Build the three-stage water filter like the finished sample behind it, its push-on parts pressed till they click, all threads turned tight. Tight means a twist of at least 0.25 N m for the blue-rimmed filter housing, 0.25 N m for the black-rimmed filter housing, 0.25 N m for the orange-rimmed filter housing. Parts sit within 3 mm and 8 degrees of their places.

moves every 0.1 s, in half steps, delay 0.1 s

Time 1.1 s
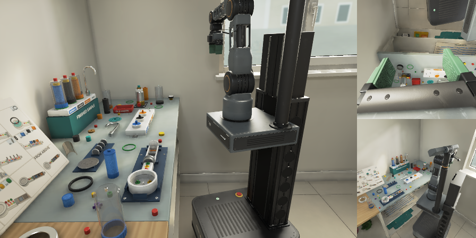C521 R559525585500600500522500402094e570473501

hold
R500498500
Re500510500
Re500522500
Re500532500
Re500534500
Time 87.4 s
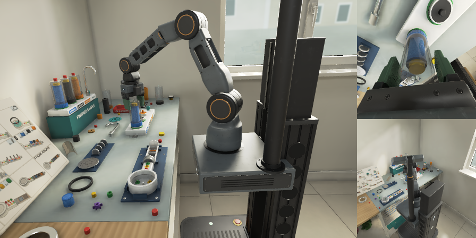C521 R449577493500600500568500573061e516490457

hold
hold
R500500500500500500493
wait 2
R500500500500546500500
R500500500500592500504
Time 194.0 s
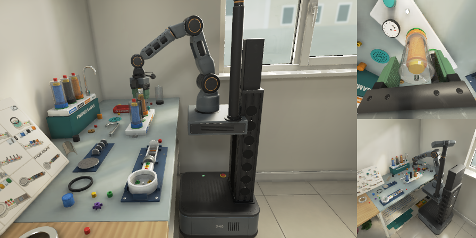C521 R450577536501600500591499458066e523486551

R500500500501384503500
R500500500500384500500
R502500501500386500500
R500500500500386500500
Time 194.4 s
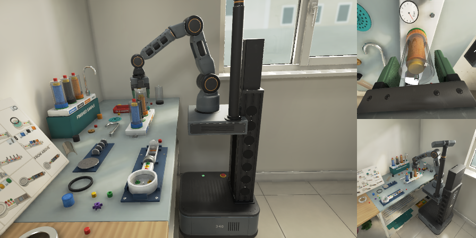C521 R450577536500600500592500539066e523486551

R500498500500384500500
R500500500500384500500
R500500500500384500500
R500500500500408500500
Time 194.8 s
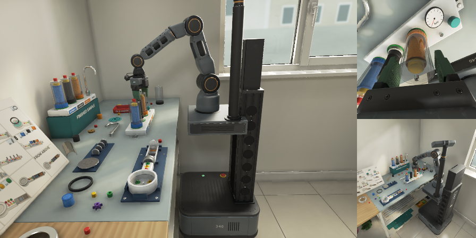C521 R450577536500600500534500594066e523486551

R500500500500452500500
R500500500
hold
R500500500500500500484
hold
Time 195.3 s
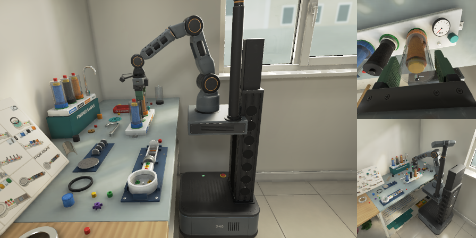C521 R450577536501600500503500600066e523486551

hold
hold
hold
hold
hold
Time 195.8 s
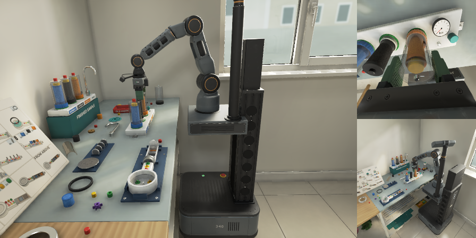C521 R450577536501600500503500600055e523486551

R500500500500502500493
R500500500499502502504
hold
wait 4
R500500500500546500500
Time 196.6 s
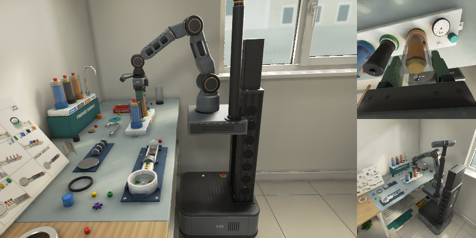C521 R450577536500600500504500600055e523486551

R500500500500592500500
R500500500500614500500
R500500500500614500500
R500500500500616500500
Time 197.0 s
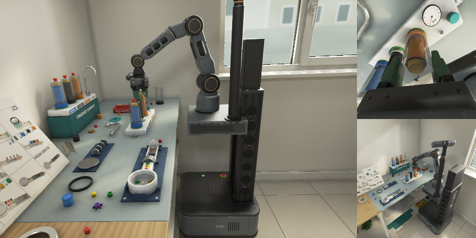C521 R450577536500600500561500579055e523486551

R500500500500616500500
R500500500500616500500
R500500500500614500500
R500500500500616500500
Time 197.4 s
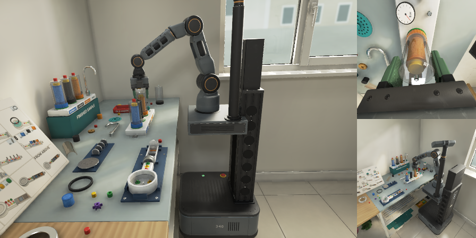C521 R450577536500600500600500509055e523486551

R500500500500616500500
R500500500500616500500
R500500500500616500500
R500500500500616500500
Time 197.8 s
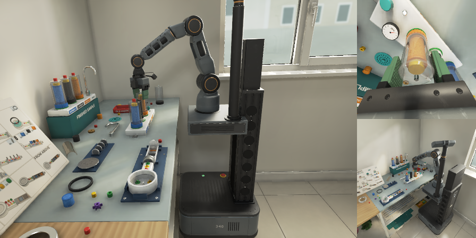C521 R450577536500600500574500433055e523486551

R500500500500616500500
R500500500500616500500
R500500500500616500500
R500500500500616500500
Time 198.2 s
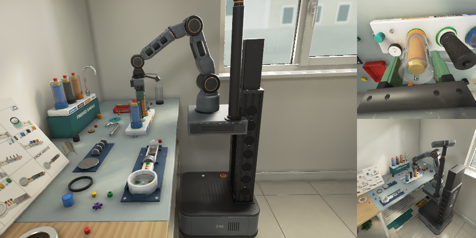C521 R450577536500600500501500400055e523486551

R500500500500616500500
R500500500500616500500
R500500500500616500500
R500500500500616500500
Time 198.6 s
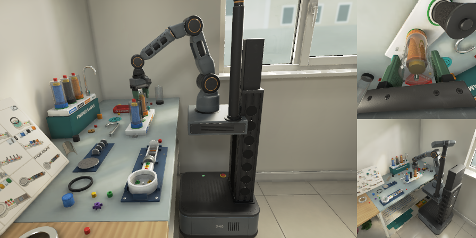C521 R450577536500600500426500432055e522486551

R500500500500616500500
R500500500500616500500
R500500500500616500500
R500500500500616500500
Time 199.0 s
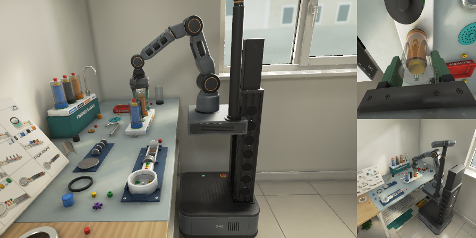C521 R450577536500600500400500508055e522486551

R500500500500614500500
R500500500500616500500
R500500500500608500500
R500500500500570500500
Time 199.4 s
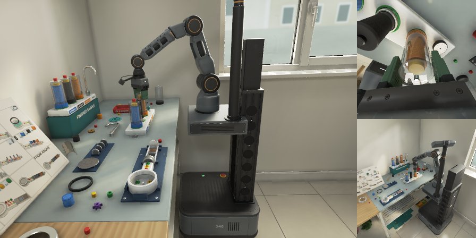C521 R450577536500600500438500578055e523486551

R500500500500528500500
hold
hold
R500500500500500500511
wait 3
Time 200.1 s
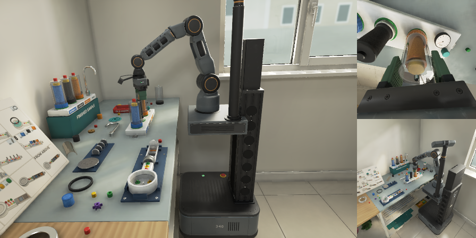C521 R450577536500600500456500590055e523486551

hold
hold
R500500500500492500500
R500500500500454500500
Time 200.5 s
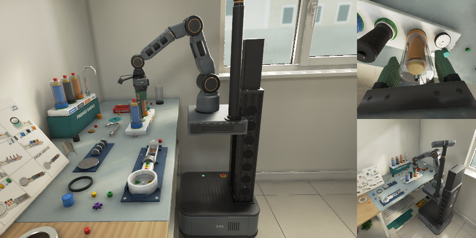C521 R450577536500600500456500590066e523486551

R500500500500412500500
R500500500500390500500
R500498500500386500500
R500498500500384500500
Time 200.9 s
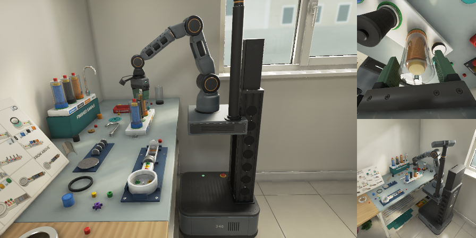C521 R450577536500600500417500556066e523486551

R500500500500384500500
R500500500500384500500
R500500500500384500500
R500500500500384500500
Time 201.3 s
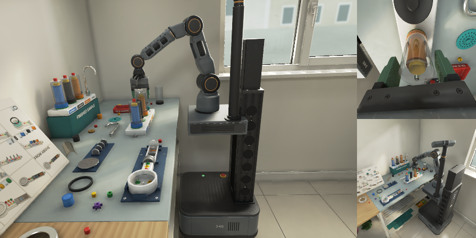C521 R450577536500600500403500477066e523486551

R500500500500386500500
R500500500500384500500
R500500500500384500500
R499500502500384500500
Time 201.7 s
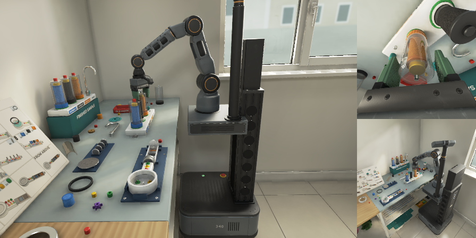C521 R450577536500600500451500413066e523486551

R499500502500386500500
R500500500500384500500
R500500500500386500500
R500500500500384500500
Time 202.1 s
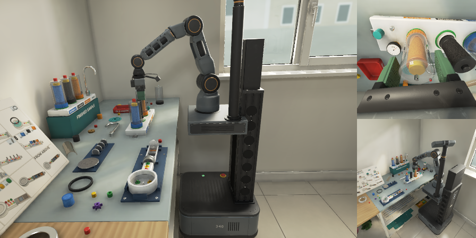C521 R450577536500600500531500405066e523486551

R500500500500384500500
R500500500500384500500
R500500500500384500500
R500500500500384500500
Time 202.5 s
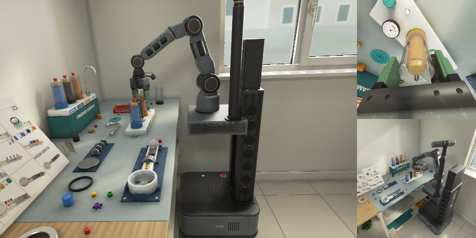C521 R450577536501600500591499458066e522486551

R500500500499384502500
R500500500499384502500
R500500500502386501500
R500500500502384501500
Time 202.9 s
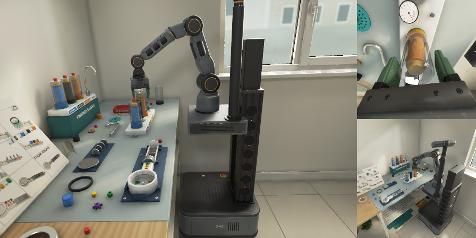C521 R450577536500600499592500539066e523486551

R500500500500384500500
R502500501500384500500
R500500500500392500500
R500498500500432500500
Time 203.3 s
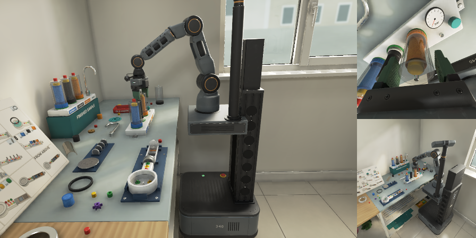C521 R450577536500600500534500594066e523486551

R500500500500474500500
R500500500
R500500500500500500484
hold
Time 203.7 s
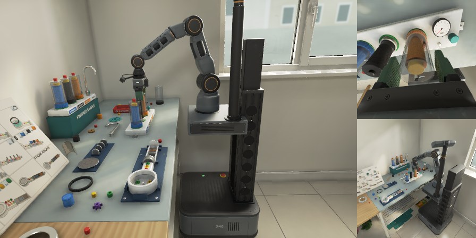C521 R450577536500600500504500600066e523486551

hold
hold
hold
hold
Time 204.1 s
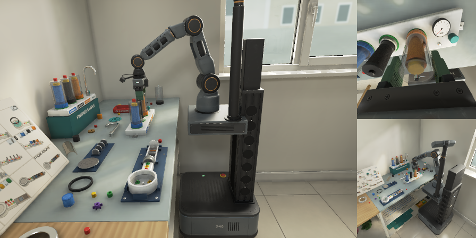C521 R450577536500600500504500600055e523486551

hold
R500500500500500500493
R500500500500500500504
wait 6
R500500500500544500500
R500500500500590500500
R500500500500614500500
R500500500500614500500
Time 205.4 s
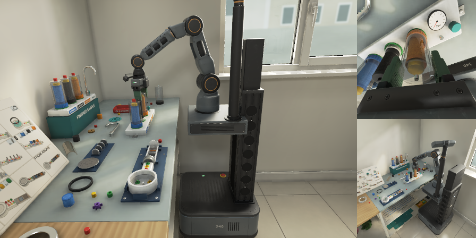C521 R450577536500600500543500590055e523486551

R500500500500614500500
R500500500500614500500
R500500500500614500500
R500500500500614500500
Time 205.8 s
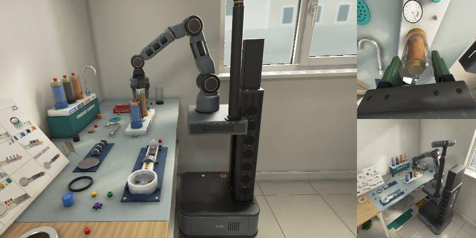C521 R450577536500600500595500531055e523486551

R500500500500614500500
R500500500500614500500
R500500500500612500500
R500500500500614500500
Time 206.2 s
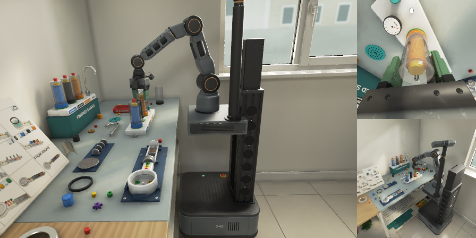C521 R450577536500600500588500452055e522486551

R500500500500614500500
R500500500500614500500
R500500500500614500500
R500500500500614500500
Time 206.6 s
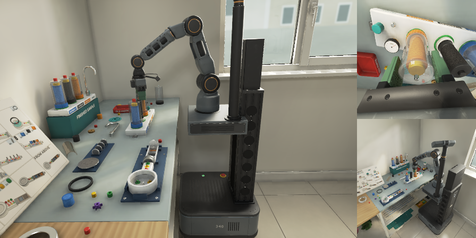C521 R450578536500600500525500403055e522486551

R500500500500614500500
R500500500500610500500
R500500500500594500500
R500500500500574500500
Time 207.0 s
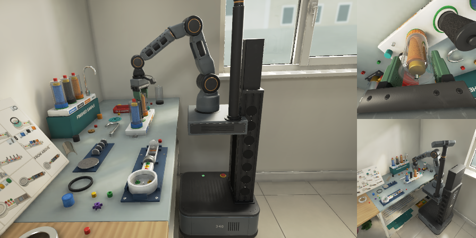C521 R450578536500600500449500414055e522486551

R500500500500556500500
R500500500500544500500
R500500500500532500500
R500500500500526500500
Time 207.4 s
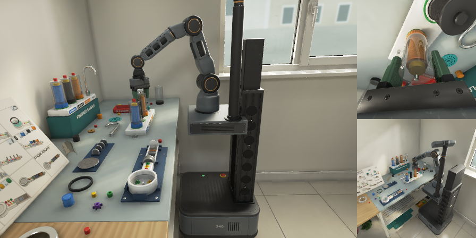C521 R450578536500600500423500436056e522486551

R500500500500516500500
hold
hold
R500500500500504500511
hold
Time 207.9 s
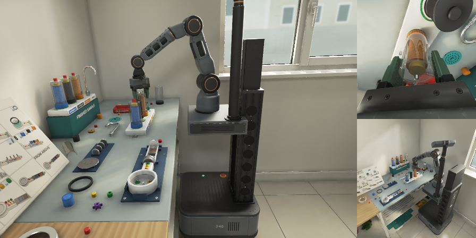C521 R450578536500600500418500443055e522486551

hold
hold
R500496500
R500472500
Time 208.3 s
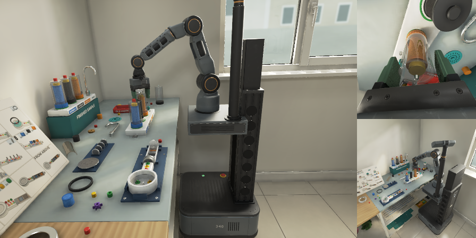C521 R450578536500600500417501444066e522486551

R498446503500500500480
R488426519499502502500
R474426538499504502500
R455458561499502502500
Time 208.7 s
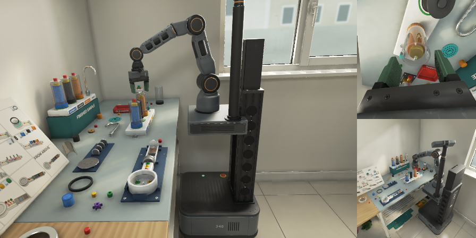C521 R449566538500600500417500445066e526485552

R441498579501496503500
R434528586502488504500
R436538587501482506500
R437542586503478507500
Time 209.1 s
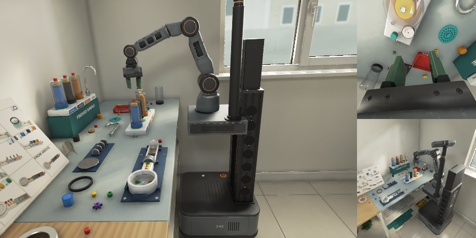C521 R437566554498600500419498441046e519487555

R436544587503474507500
R435544585505472508500
R437544586506470506500
R436544587506468506500
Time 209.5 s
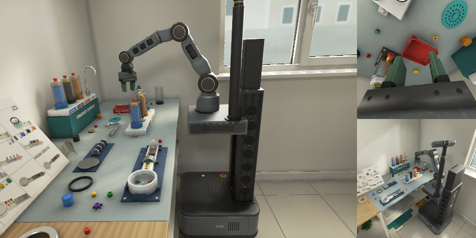C521 R424574571494600500431496427046e507493560

R436544587506466506500
R435544585506468506500
R435544585508470505500
R437546586508472505500
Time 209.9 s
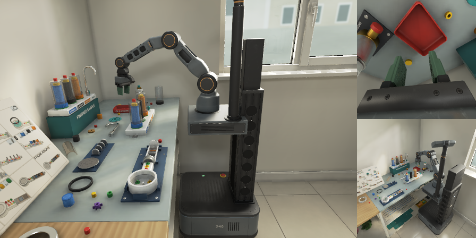C521 R411583589490600502450497414046e494502568

R438548584507474504500
R443552575505480503500
R450556565503486502500
R463552548503494502500
